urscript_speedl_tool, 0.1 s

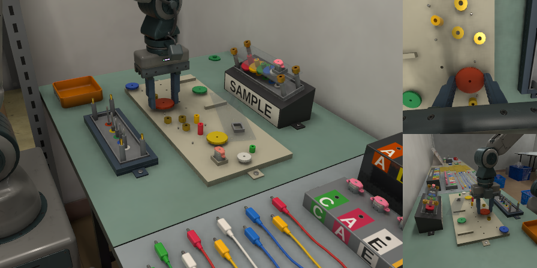R -81 423 824, 0 100 0, -88 0 -48, 46. Camera 1275, 1 53 85, 100 -1 0

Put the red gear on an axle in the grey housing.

speedl(in_tool([0.003, 0.031, -0.147, 0.00, 0.00, 0.00]), a=5)
rq_move(172)
